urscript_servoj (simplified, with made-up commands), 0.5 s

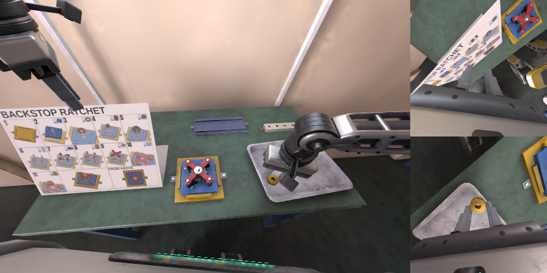R joints 94 56 -115 132 -103 73 -89, 310 -197 96, 0 0 -100, 24 97 0, 33. L joints 138 69 -114 117 113 -102 -1, 345 304 332, 0 0 -100, -73 -68 -1, 30. Torso joints 477. Base. Head 4 50. Camera 116 5 506, 64 4 -77, 7 -100 0
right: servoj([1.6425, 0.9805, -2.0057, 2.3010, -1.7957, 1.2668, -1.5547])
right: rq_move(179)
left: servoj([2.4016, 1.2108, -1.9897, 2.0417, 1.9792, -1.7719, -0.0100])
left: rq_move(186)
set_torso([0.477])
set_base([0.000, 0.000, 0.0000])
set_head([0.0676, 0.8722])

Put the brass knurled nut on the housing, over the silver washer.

right: servoj([1.6532, 0.5620, -1.9171, 2.1616, -1.6812, 1.2828, -1.6645])
right: rq_move(255)
left: servoj([2.4083, 1.2065, -1.9841, 2.0344, 1.9880, -1.7812, -0.0103])
set_torso([0.473])
set_base([0.000, 0.000, 0.0001])
set_head([0.0648, 0.8722])
